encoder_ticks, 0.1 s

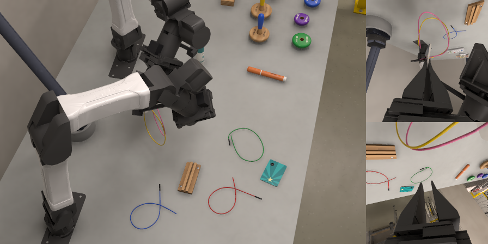R joints 42 9 91 50 87 26, 338 -10 151, 34 37 -86, -34 90 26, 18. L joints 36 -4 99 72 43 -84, 246 49 188, -30 -68 -67, 84 -52 15, 2. Camera 544 -771 1278, -16 55 -82, 97 23 -4
2529,2151,3085,2613,3039,2342,18,2457,2007,3173,2867,2540,1089,2

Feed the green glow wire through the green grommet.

2529,2271,2975,2623,3024,2190,18,2450,2001,3183,2862,2526,1090,0
